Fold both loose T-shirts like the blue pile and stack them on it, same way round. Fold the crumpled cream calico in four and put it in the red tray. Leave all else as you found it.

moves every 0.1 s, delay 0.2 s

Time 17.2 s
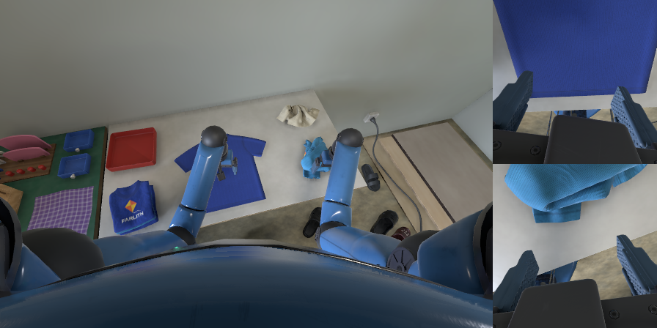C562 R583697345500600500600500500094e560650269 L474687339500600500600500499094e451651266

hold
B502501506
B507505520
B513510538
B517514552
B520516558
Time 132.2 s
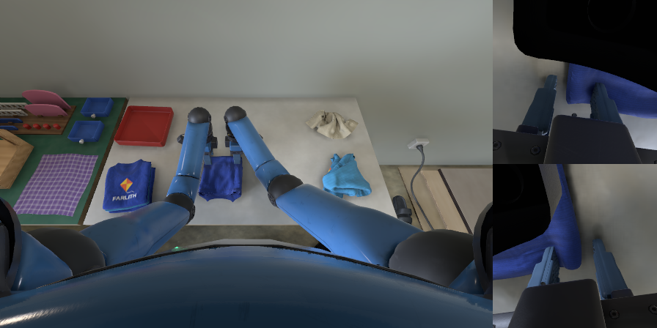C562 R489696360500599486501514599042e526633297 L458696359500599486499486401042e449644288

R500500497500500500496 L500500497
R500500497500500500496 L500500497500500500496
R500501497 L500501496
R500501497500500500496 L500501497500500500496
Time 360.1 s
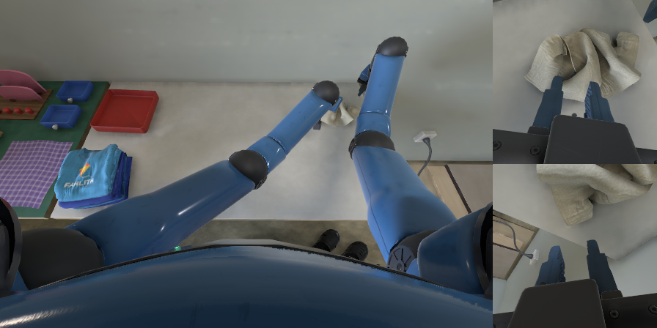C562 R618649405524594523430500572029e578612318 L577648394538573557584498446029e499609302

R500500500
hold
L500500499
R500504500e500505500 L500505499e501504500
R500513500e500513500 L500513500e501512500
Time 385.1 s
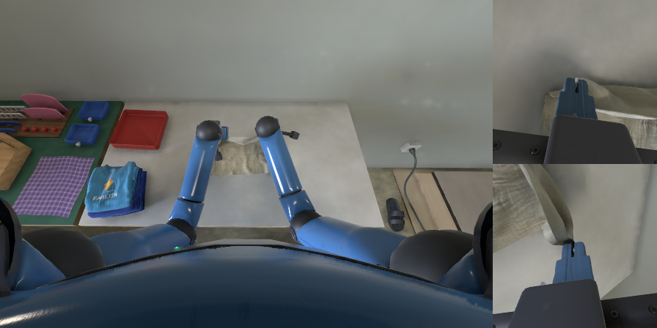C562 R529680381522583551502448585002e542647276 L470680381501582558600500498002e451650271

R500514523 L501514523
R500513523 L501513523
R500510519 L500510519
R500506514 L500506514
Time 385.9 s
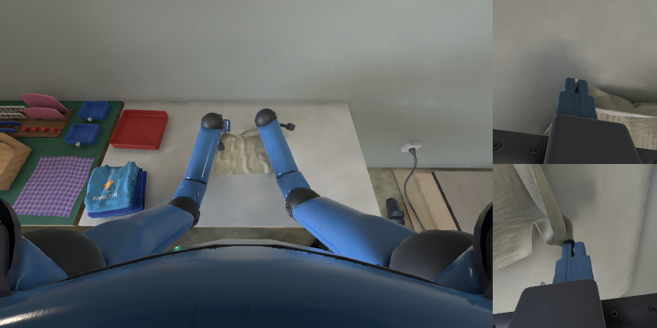C562 R529689396522584550501448586002e539641290 L470689397501582557600500498002e453644285

hold
hold
hold
R500495497499500500500 L500495497499499500500
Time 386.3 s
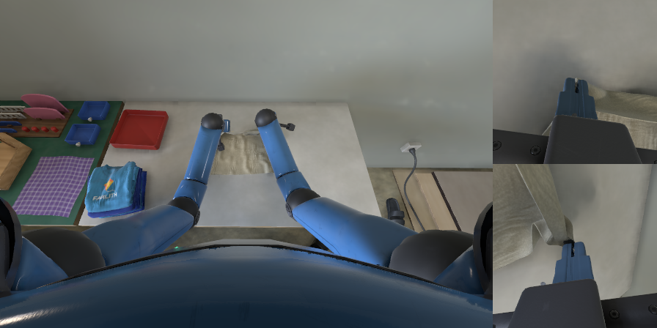C562 R529689396522584550501448586002e539641290 L470689397501582557600500498002e453644285

R500490493498500500500 L500489494498499500500
R500485489497500500500 L500484490497500500500
R500482486496500500500 L500483487496500500500
R500483484496500500500 L500484484496499501500
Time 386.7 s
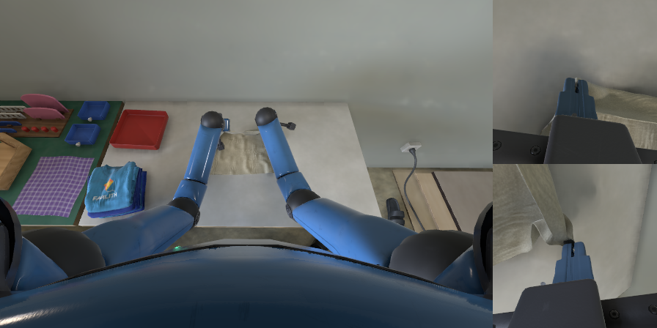C562 R529686394522585549501450587002e539641289 L470686395501583556600500499002e453645285

R500486482496501500500 L500485482497500501500
R500488480496501500500 L500487480497500500500
R499489478496500500500 L500489478496500500500
R499492476496500500500 L500492477496500500500
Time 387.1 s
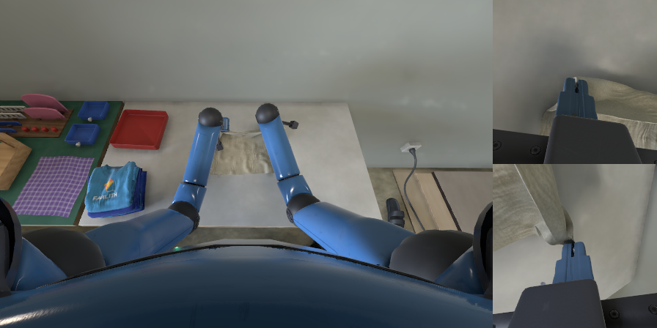C562 R529679387522587544502455589002e540643287 L470679388500586551600500499002e453646282

R500495476497500500500 L500495476496500500500
R500497477497500500500 L500498477497500500500
R500500477497500500500 L500500477497500500500
R500502477497500500500 L500501477497499500500
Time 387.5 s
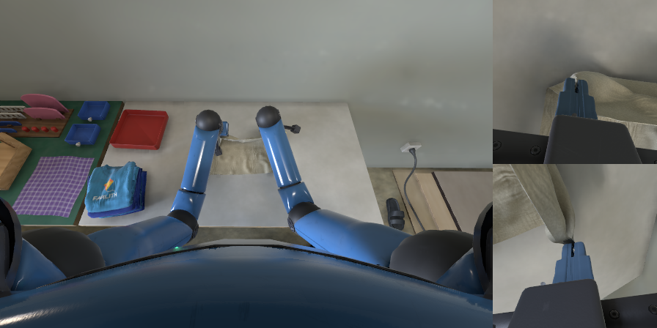C562 R529676377521589539501459591002e540645282 L470676378500588547600500498002e452648277

R500503477497500500500 L499503476497499500500
R500505476497500500500 L499505476497500500500
R500506476497500500500 L500506477497500500500
R499506481 L500506481
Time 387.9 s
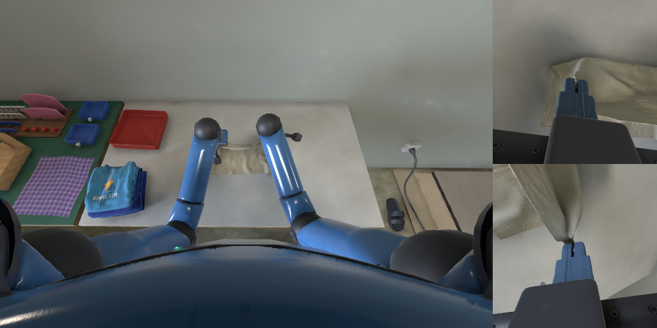C562 R528677367521591536501463593002e542648275 L470677367500590543600500499002e451650270

R499505487499500500500 L500506487499500500500
R500503493 L500504493
R500501498499501500500 L500501498
hold
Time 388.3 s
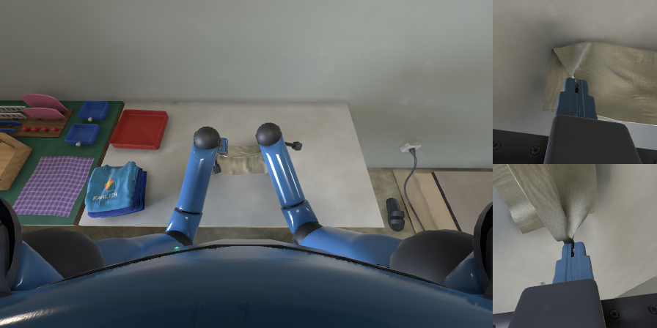C562 R528680359521592533501466594002e543650269 L470680360500591541600500499002e450652264

hold
R501500500
R501502498499500500500 L500501497
R500505496498500500500 L499504494502500500500
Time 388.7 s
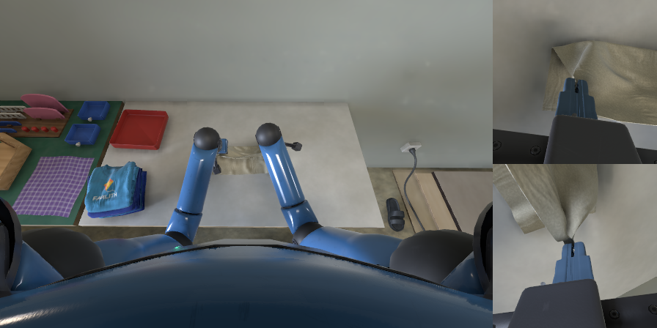C562 R528680359522592533502466594002e543650269 L470680360500591540600500499002e449652263

R500508495497500500500 L499507491504500500500
R500511494495500500500 L499509489504499500500
R500512493495500499500 L499510488504499500500
R500512494495500499500 L500511489504500500500
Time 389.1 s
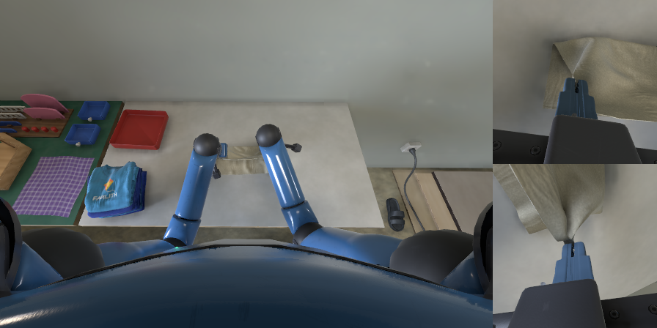C562 R528683357522593529502470595002e544650268 L470682357500590544600500499002e448653259

R500513494495500500500 L499511490505500500500
R500512495495500500500 L499511491505499500500
R500512495495499499500 L500512491505499500500
R499512496494499499500 L500512492505500500500
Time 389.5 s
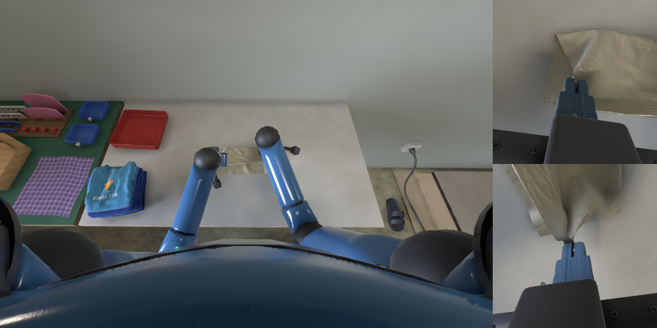C562 R528688355522595522502477597002e543650269 L469687352500587550600500500002e446653250

R499513495493499499500 L499513493506500500500
R500513496493498499500 L499514493506499500500
R500513497494498499500 L499514494506499500500
R499514497494499500500 L500513495505499500500
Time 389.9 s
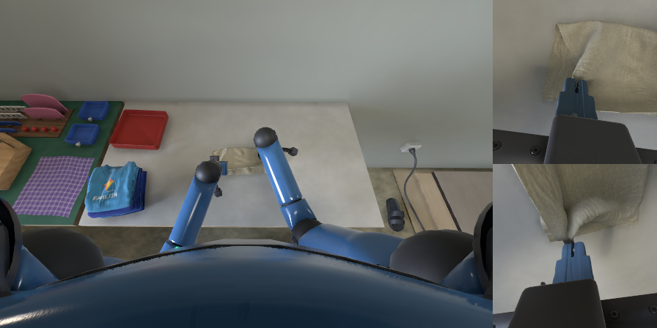C562 R528693353523596514500485599002e543649271 L469692349500583556600500500002e443653242

R499515498494499500500 L500514496505499500500
R500514499494499500500 L500514498504500500500
R500511499495500500500 L500512499503500500500
R500508500497500500500 L500509499503500500500
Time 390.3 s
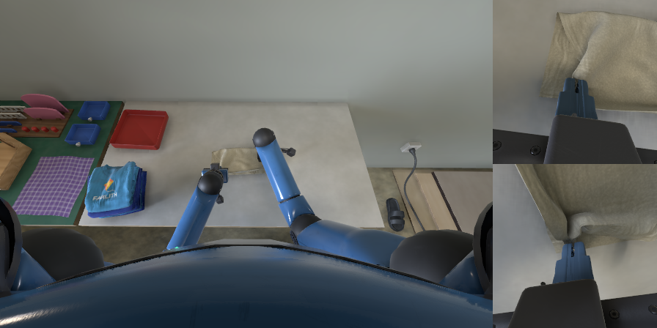C562 R528701352524597504498496600002e542648274 L469699347499578563600500502002e441653236

R500505500
hold
hold
hold
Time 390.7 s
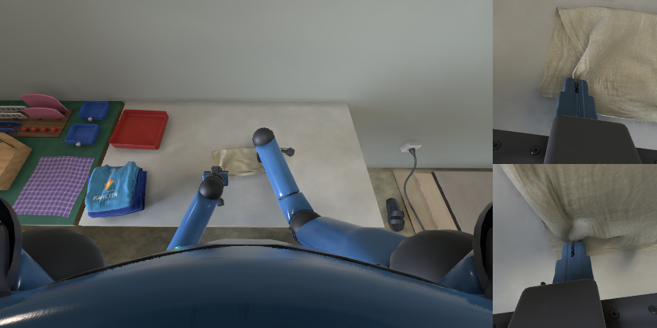C562 R528703352524597501498500600002e541648277 L469702347499575566600500502002e440652235

R501502499499500500507 L498502501499500500510
R501502497500500500510 L497502501499500500511
R501503497 L496502500
R500503497500500500514 L496502500500500500514
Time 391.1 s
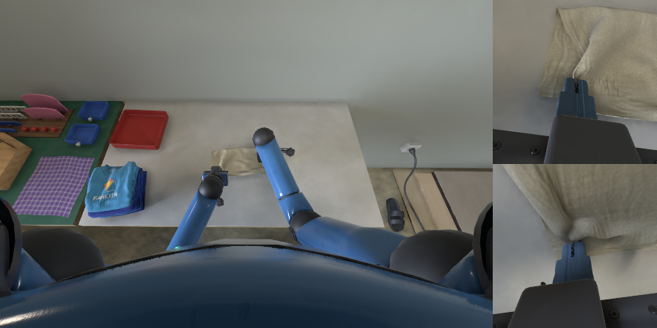C562 R528703352524597501498500600002e541648276 L469702347499575566600500502002e440652235

R500501497 L497501500
R501502497499500499504 L497501500499500500505
R501502497 L496501500
R500502497500500500505 L496501500500499500505
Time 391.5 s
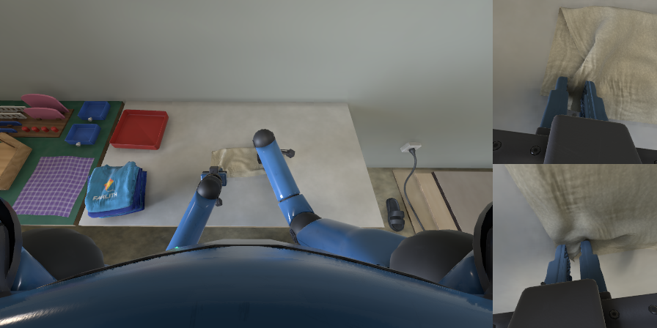C562 R528703351524597501498499600019e542648275 L467702347499575566600500501023e440652234

R500502496 L496501500
R501502497 L497501500
R501501498499500500497 L498501500
hold
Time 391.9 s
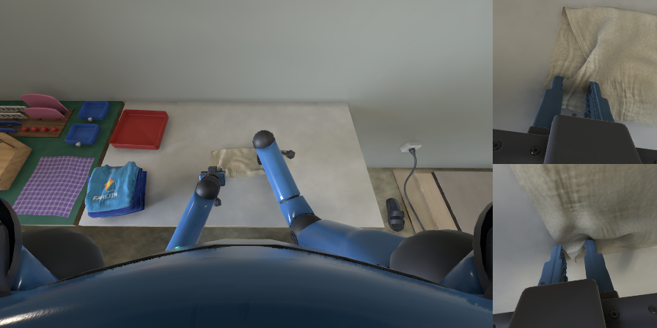C562 R528703349524597501498499600025e542648274 L466702347499575566600500502029e440652233

R500502499500500499509
hold
hold
hold
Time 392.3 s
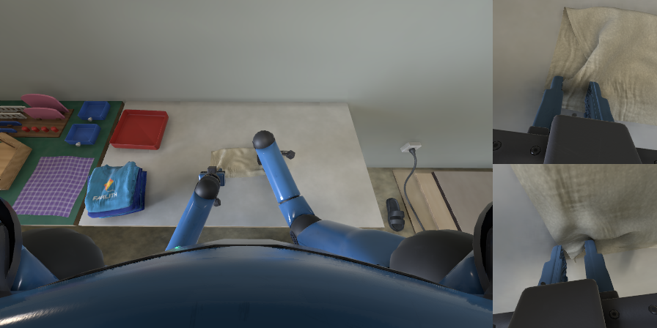C562 R528703349524597501498499600023e542648274 L466702347499575566600500502029e440652233

hold
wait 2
R501494500499500500500 L499494499
R501486500499501500500 L499487498499501500500
R501481501501505501500 L499482497498501500500
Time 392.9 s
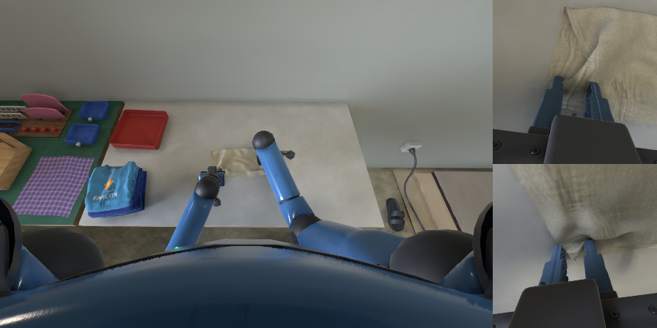C562 R528703349524597501498500600024e542649274 L466702347499575566600500502029e440652233

R501480500502508503500 L499480495
R502483500503512504500 L497481495498500500500
R504487502504515505500 L494484496497501500500
R505490503504515505500 L491486497497501500500
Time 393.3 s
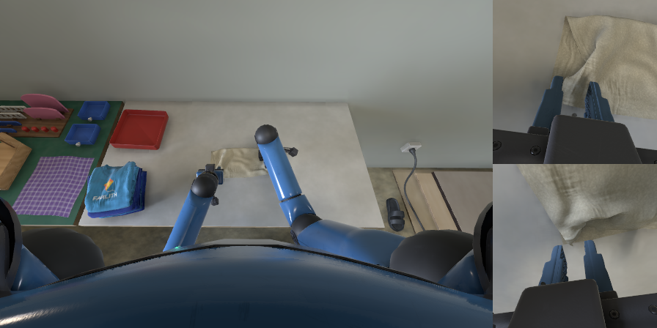C562 R528696349522598500504499600024e542648274 L465695345499577564600500501029e440652232

R505491504504515505500 L490487497497501500500
R506492504504516505500 L488488497497501501500
R506493504504516505500 L487489497497501501500
R506494504505515505500 L486490497497500500500
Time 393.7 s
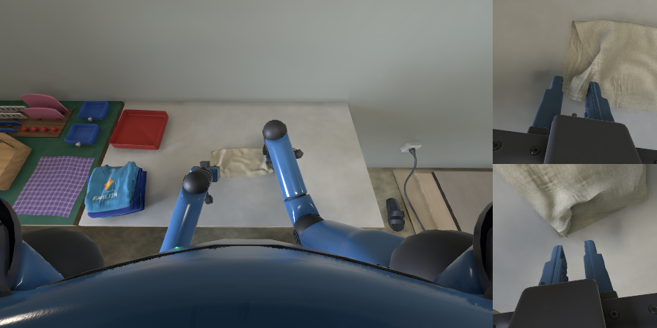C562 R530691350514599503530493595024e544649274 L461688343500580560600500499029e441652231

R506495504505515505500 L486491497497500500500
R506496504503516506500 L486492497497501500500
R504497503502516506503 L487492497497501500500
R503497503500515506500 L487492497497500500500
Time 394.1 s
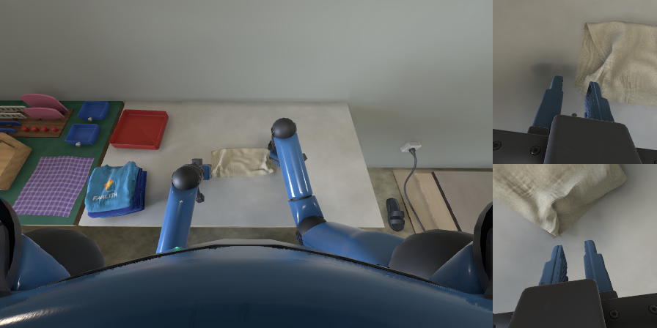C562 R533688352508599507550490586024e546649273 L456684342500582557600500499029e442652232

R502497502498514507500 L487493496496500500503
R503497502498515508500 L486494496496500500500
R503498502498515508500 L486494496497500500500
R503498502497515508500 L486494495497500501500
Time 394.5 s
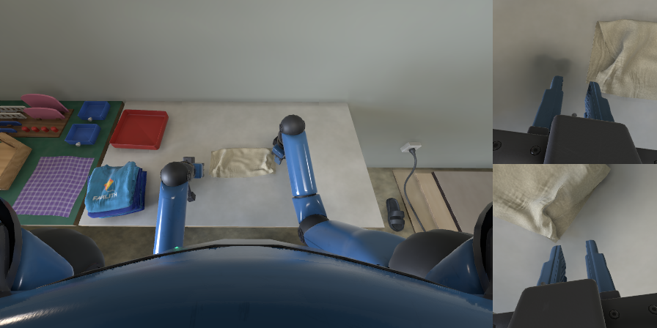C562 R535687353498600505571498570027e548649274 L449680340501585552600500498029e444652233

R502498502497515508500 L486494495497500501500
R502498502497514508500 L486494495496499500500
R502499502498514508504 L485495495496499500500
R502499503498515508500 L484495496497500500500
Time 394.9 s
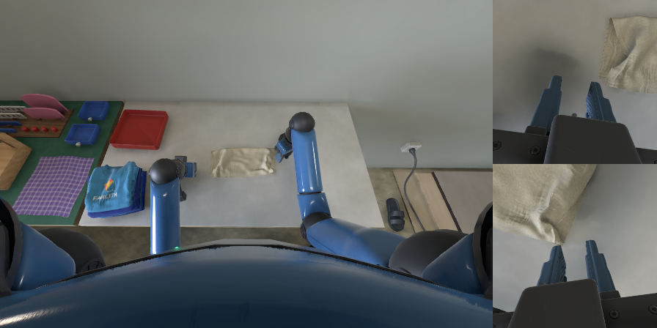C562 R536686354486599503585510551027e550648275 L443678338501588548600500498032e445653234

R502498503497515507505 L484496495497500500500
R501498503497515507500 L484496495497500500503
R501499503498514508500 L484497495497500501500
R501499502498511507500 L487498496497500501500
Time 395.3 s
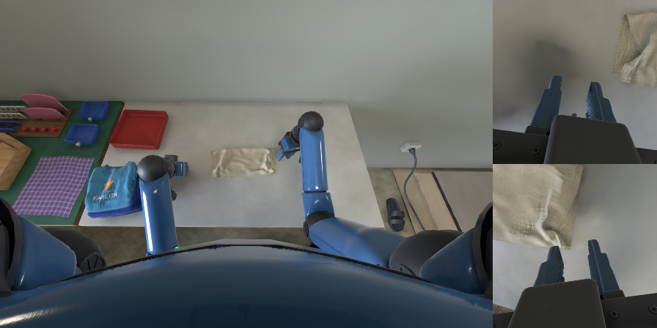C562 R536686356476597503593522530032e552648276 L436676336501590544600500498032e446653237

R501499501499508504500 L491499497
R500500501500505502500 L495500498499500500503
R500500500
hold
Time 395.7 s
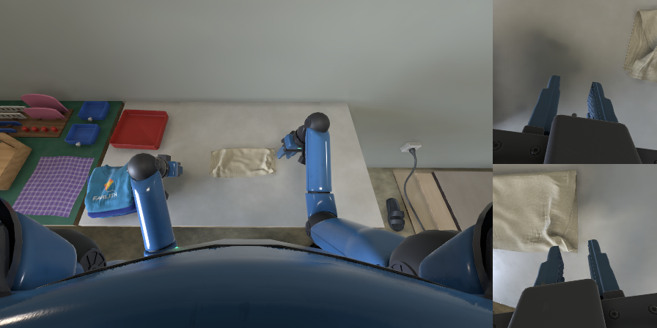C562 R537685356468595506594531515032e553648275 L431675335501591541600500498035e446653239

hold
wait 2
R500500500500496499503 L504500502499503501500
R499500500501493497505 L507501504498507502505
R498500500502490496500 L511503507497511503500
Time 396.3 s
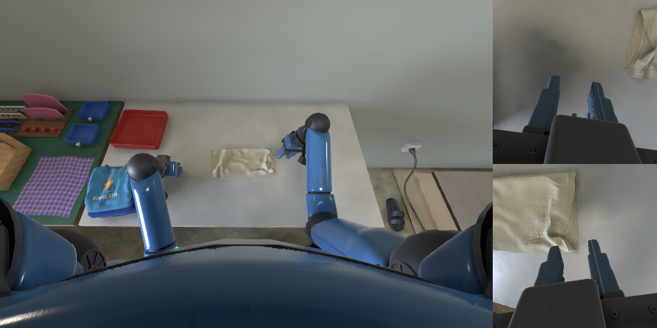C562 R537685356468595506594531515032e553649275 L431675335501592540600500497035e446653239

R498500499503487495508 L514504508496515504508
R498501499503485495500 L515505508495516505500
R498501500503485495503 L515504509496516505506
R498500500503485494500 L515505508496516504500
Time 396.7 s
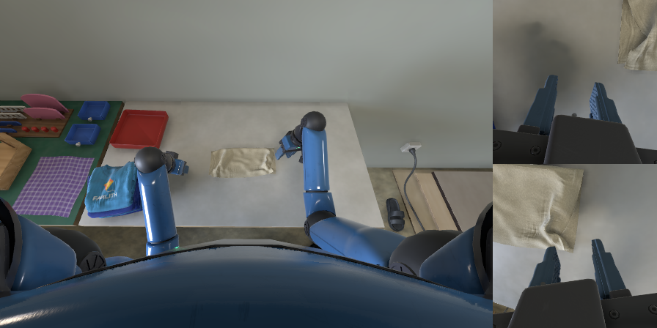C562 R536686356473596504592524532040e552648276 L436677338503594535598505479043e445653244

R497501500503485494503 L514505508495516504503
R497501500503486495500 L514505508495516504500
R497501500503486495504 L514506508496516504504
R498501500503485495500 L513506507496516505500
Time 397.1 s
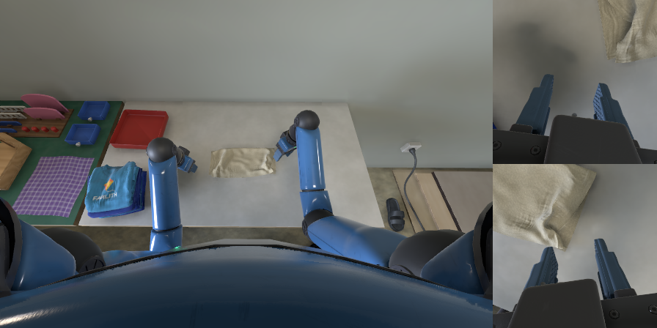C562 R535686356481598503583515553046e551648277 L443679342504596527589509455049e444653251

R498501500503485494500 L513506507496516505504
R497502500503486494500 L513506507496516504500
R496502501502486495505 L512506507495516504503
R496502500502485495500 L512507507495516504500
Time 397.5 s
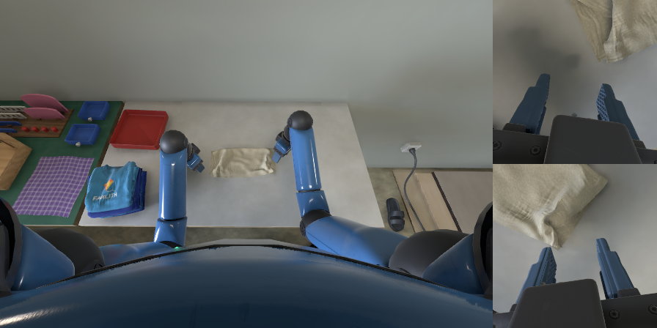C562 R534687357488599504570505571050e549648277 L449682345503598520574512434057e445653257

R497501500503485495500 L512507507496516504500
R496502500501485496500 L513507507497516503500
R496503500499484498500 L512507507497517502500
R496504500499484498500 L512508506496517501500
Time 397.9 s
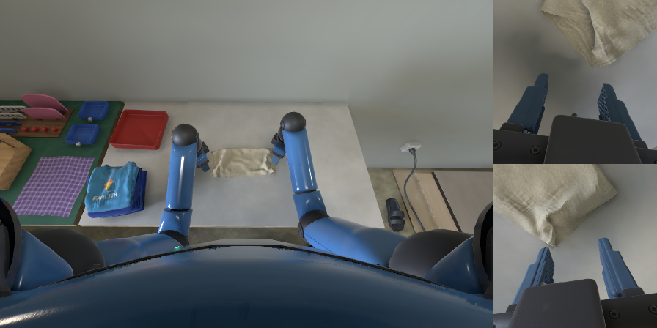C562 R532688357495600506552498585055e548648276 L454685348500599513555511417060e446652264

R495506500499484498500 L512508506496516501500
R494507500498484498500 L512509506496516501500
R494507500498484498500 L511509507496517501500
R495507500499484498500 L511509506497517501500
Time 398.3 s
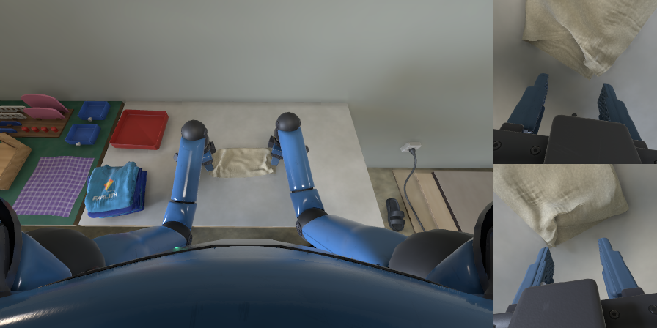C562 R530690357497600503529498596055e547647278 L459689351501600507531506405060e448650269

R495508500499484498500 L511509506497516501500
R496507500499487499500 L508508504497513500500
R497505500499491499500 L505505503498509500500
L503502502499505500500
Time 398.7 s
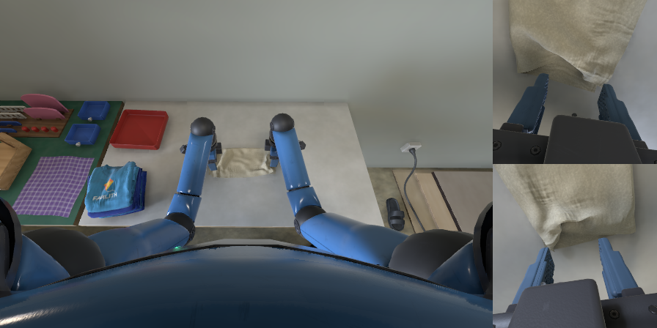C562 R528693357500600500505500600055e545647279 L464693354500600501507501400060e450649275

R499500500500499500500 L501500501
hold
L500500499
R500500500500500500503
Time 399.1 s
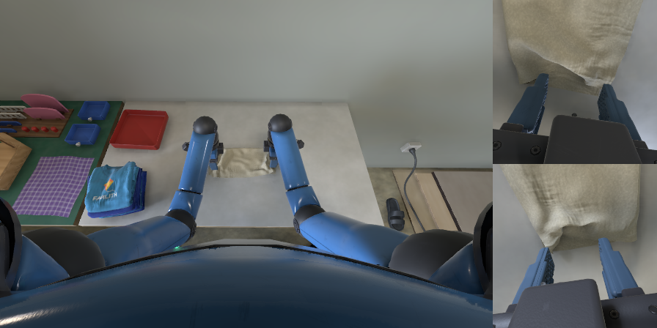C562 R527694357500600499499501600055e545646280 L465694354500600499500499400060e450648277

R501502499 L501502499
R501504499500500500504 L501505498
R501508498 L501508497
R501510498501500500505 L501510497501500501500
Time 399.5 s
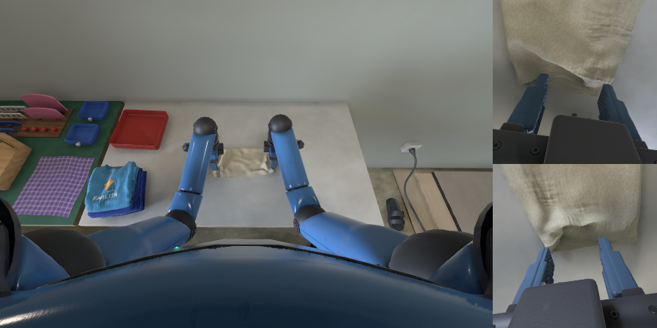C562 R527695357500600499499501600055e545646280 L465695354500600499500499400060e450648277

R501511498 L501511498
R500511499 L501511498
R500511500 L500512499
R500511500 L500512499
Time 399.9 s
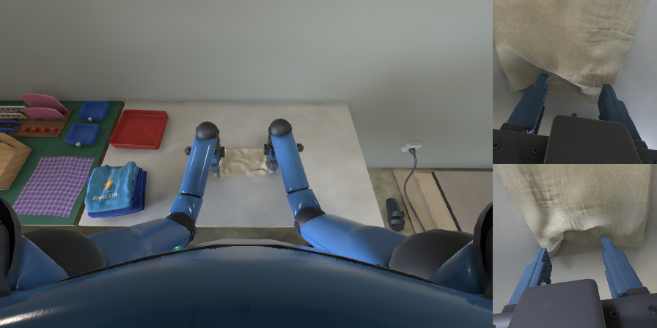C562 R528700356500600500499500600060e545647278 L466700353500600500500500400060e450649275

R500509500 L500509500
R500506500500501501500 L500506500
R500503500
R500502500500500500497
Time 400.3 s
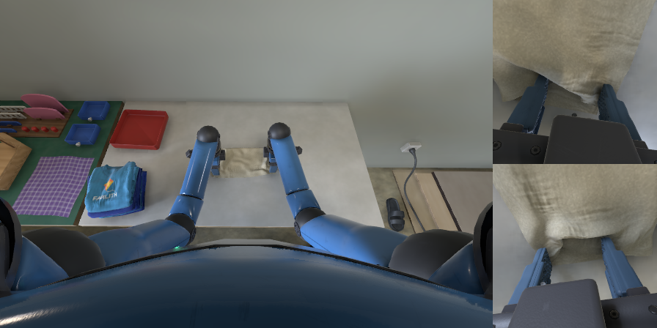C562 R528704356500600500499500600060e545647278 L466704353499600500500500400060e450649274

R500502500500500500490 L500502500500500500503
R500502500500500500490 L500502500500500500503
R500502500500500500497
R500502500500500500509 L500502500500500500497
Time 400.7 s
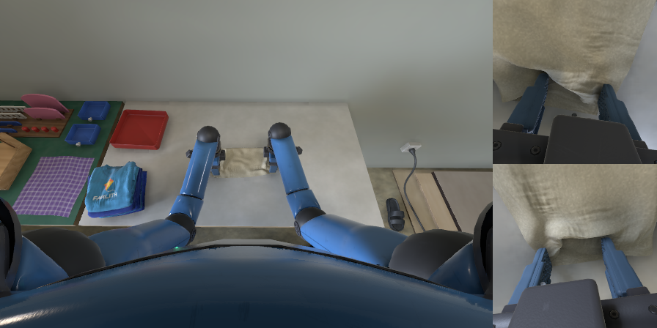C562 R528704356500600500500500600054e545647279 L466704353499600500500500400061e450649275

hold
hold
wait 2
R500502501500500500506 L500502502500500500507
R500502502500500500512 L499502503500500500513
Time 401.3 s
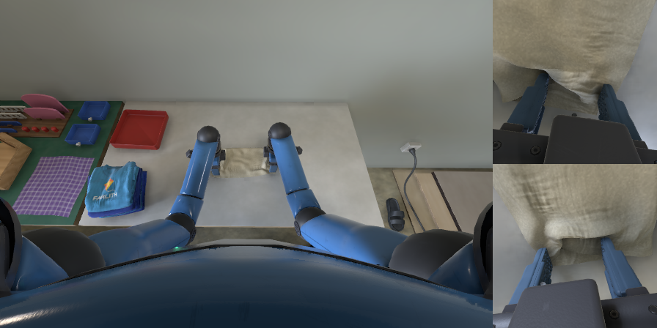C562 R528704357500600500500500600060e545647279 L466704353500600500500500400060e450649275

R500502503 L499502503
R500502503500500500506 L500502503500500500514
R500502504 L500502503
R500502503500500500505 L500502503500500500506
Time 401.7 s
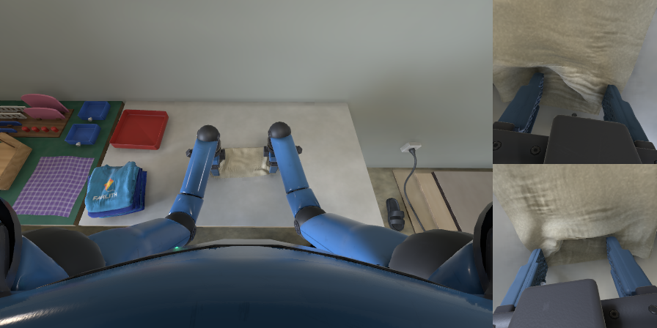C562 R528704357500600500500500600072e545647279 L466704354500600500500500400073e450649276

R500502504 L500502504
R500502504500500500506 L499502504501500500505
R500502504 L499502504
R500502503501499500506 L500502503500500500505
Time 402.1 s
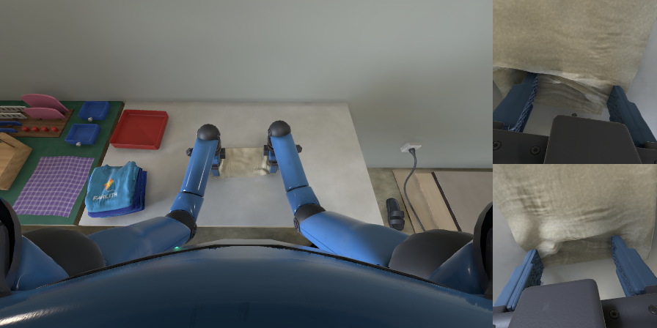C562 R528704359500600500500500600082e545646281 L466704355500600500500500400083e451648277

R500502504 L500502504
R500502503500500500500 L500502503
hold
L500502502
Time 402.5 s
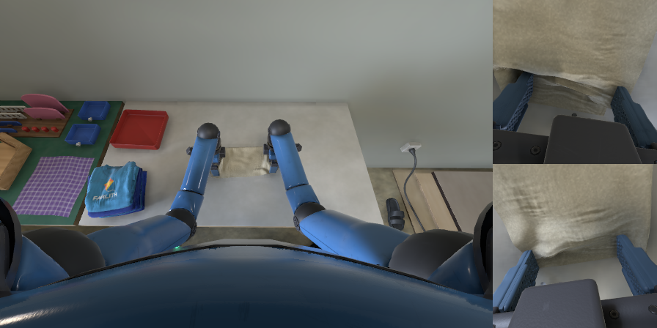C562 R528704360500600500499500600094e545646282 L466704357500600500500500400093e451648278

hold
R500502501
hold
hold
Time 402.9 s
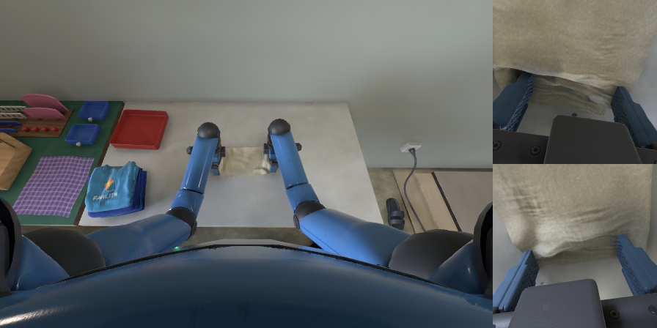C562 R528704361499600500500500600094e545645283 L466704357500600500500500400093e451648279

L499502501500499500500
L498502501500498500500
L496502501500497500500
L495502500500496500500
L495502500500495500500
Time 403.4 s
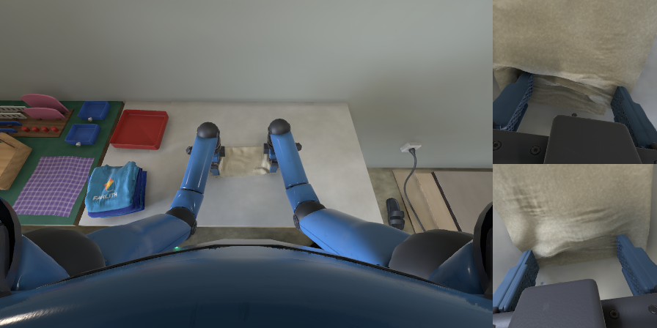C562 R528704361499600500500500600094e545645283 L465704357500600500502500400093e451647279

L495503500500495500500
L495503500500495500500
L494503500500496500500
L495503500500497500500
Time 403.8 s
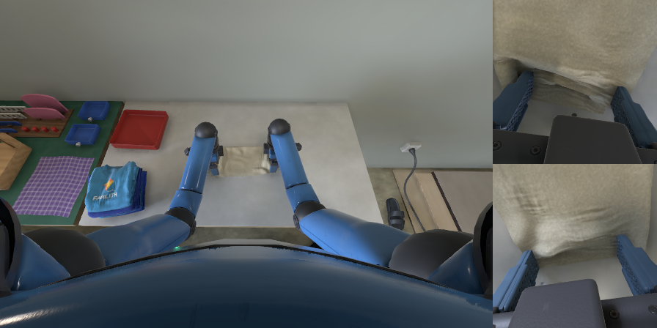C562 R527704361499600500500500600094e545645283 L464704357500600500509500400093e450648279

L496503500500497500500
hold
hold
hold
